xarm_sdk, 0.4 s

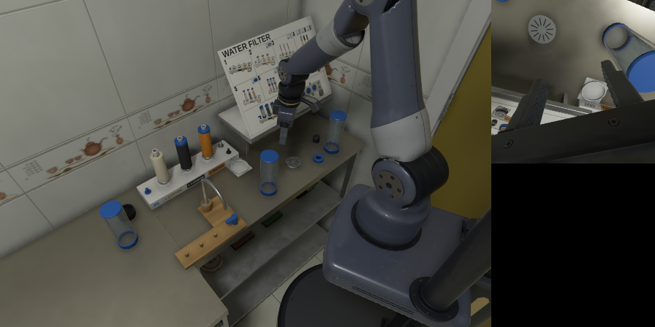R 407 -195 965, 5 1 -100, -21 98 -1, 65. Base. Camera 141 544 1614, 35 -62 -71, -89 -46 -3
arm.set_servo_cartesian([407.0, -195.2, 965.3, -179.7, 3.0, -167.7])
arm.set_gripper_position(499)
base.move(0.0, 0.0, 0.0)

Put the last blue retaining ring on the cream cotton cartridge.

arm.set_servo_cartesian([341.5, -257.3, 923.2, -179.8, 1.2, -155.5])
